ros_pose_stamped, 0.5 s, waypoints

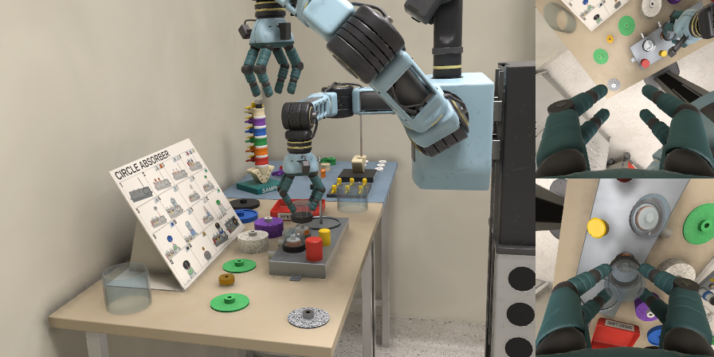R 390 41 120, 0 0 -100, 92 40 0, 33, tips 19 -24 130, 19 25 130, -19 25 130, -19 -25 130. L 383 260 424, 1 0 -100, -53 -85 0, 42, tips 19 29 131, 19 -29 131, -19 -29 131, -19 29 131. Base. Camera 69 1327 506, 29 -93 -23, -96 -29 -5
right_pose: {position: {x: 0.3903, y: 0.0412, z: 0.1196}, orientation: {x: 0.547, y: 0.837, z: 0.002, w: 0.000}}
right_gripper: {position: 0.0328}
right_thumb: {thumb_x: 0.0186, thumb_y: -0.0242, thumb_z: 0.1301}
right_index: {index_x: 0.0186, index_y: 0.0248, index_z: 0.1303}
right_middle: {middle_x: -0.0186, middle_y: 0.0253, middle_z: 0.1304}
right_ring: {ring_x: -0.0186, ring_y: -0.0246, ring_z: 0.1303}
left_pose: {position: {x: 0.3825, y: 0.2600, z: 0.4241}, orientation: {x: -0.962, y: 0.274, z: -0.003, w: 0.001}}
left_gripper: {position: 0.0424}
left_thumb: {thumb_x: 0.0190, thumb_y: 0.0291, thumb_z: 0.1309}
left_index: {index_x: 0.0186, index_y: -0.0295, index_z: 0.1314}
left_middle: {middle_x: -0.0186, middle_y: -0.0292, middle_z: 0.1310}
left_ring: {ring_x: -0.0186, ring_y: 0.0290, ring_z: 0.1308}
base: {forward: 0.0000, left: 0.0000, turn_left: 0.000}

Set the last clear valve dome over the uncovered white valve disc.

right_pose: {position: {x: 0.3911, y: 0.0418, z: 0.1134}, orientation: {x: 0.547, y: 0.837, z: 0.002, w: 0.000}}
right_gripper: {position: 0.0181}
right_thumb: {thumb_x: 0.0186, thumb_y: -0.0130, thumb_z: 0.1273}
right_index: {index_x: 0.0196, index_y: 0.0078, index_z: 0.1253}
right_middle: {middle_x: -0.0176, middle_y: 0.0073, middle_z: 0.1244}
right_ring: {ring_x: -0.0176, ring_y: -0.0077, ring_z: 0.1253}
left_gripper: {position: 0.0427}
left_thumb: {thumb_x: 0.0190, thumb_y: 0.0292, thumb_z: 0.1306}
left_index: {index_x: 0.0186, index_y: -0.0299, index_z: 0.1309}
left_middle: {middle_x: -0.0186, middle_y: -0.0288, middle_z: 0.1305}
left_ring: {ring_x: -0.0186, ring_y: 0.0292, ring_z: 0.1303}
